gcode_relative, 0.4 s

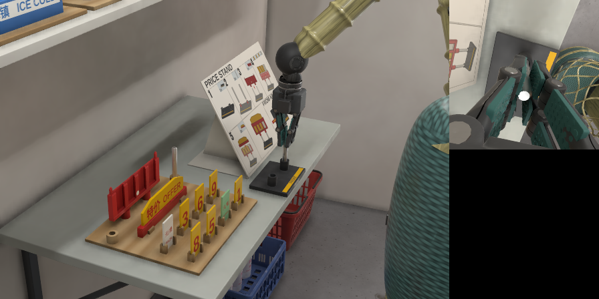R 559 -249 110, 0 1 -100, -100 -7 0, 8. Base. Camera -29 1239 866, 42 -79 -45, -88 -47 2

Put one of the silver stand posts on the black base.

G91 G1 X0.4 Y0.0 Z-6.5 A0.0 B0.0 C0.0 S0.0
